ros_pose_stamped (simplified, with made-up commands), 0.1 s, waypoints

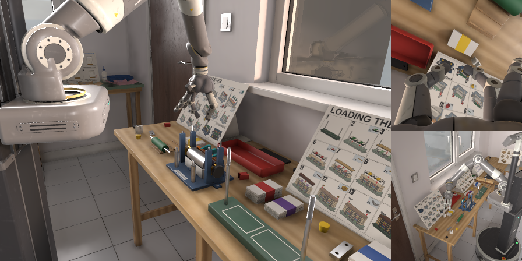R 524 409 140, 8 4 -100, -65 76 -2, 32, tips 0 -29 176, 30 122 159, 0 27 178, -30 125 157. Base. Camera 236 -723 463, 21 92 -32, 98 -22 2
pose: {position: {x: 0.5236, y: 0.4086, z: 0.1401}, orientation: {x: -0.344, y: 0.938, z: 0.007, w: 0.044}}
gripper: {position: 0.0321}
thumb: {thumb_x: 0.0000, thumb_y: -0.0286, thumb_z: 0.1760}
index: {index_x: 0.0303, index_y: 0.1224, index_z: 0.1591}
middle: {middle_x: 0.0000, middle_y: 0.0268, middle_z: 0.1781}
ring: {ring_x: -0.0303, ring_y: 0.1246, ring_z: 0.1570}
base: {forward: 0.0000, left: 0.0000, turn_left: 0.000}

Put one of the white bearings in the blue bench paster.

pose: {position: {x: 0.5157, y: 0.4451, z: 0.1390}, orientation: {x: -0.505, y: 0.862, z: -0.019, w: 0.048}}
gripper: {position: 0.0329}
thumb: {thumb_x: 0.0000, thumb_y: -0.0295, thumb_z: 0.1759}
index: {index_x: 0.0303, index_y: 0.1249, index_z: 0.1567}
middle: {middle_x: 0.0000, middle_y: 0.0272, middle_z: 0.1779}
ring: {ring_x: -0.0303, ring_y: 0.1249, ring_z: 0.1567}
base: {forward: 0.0001, left: 0.0001, turn_left: 0.001}
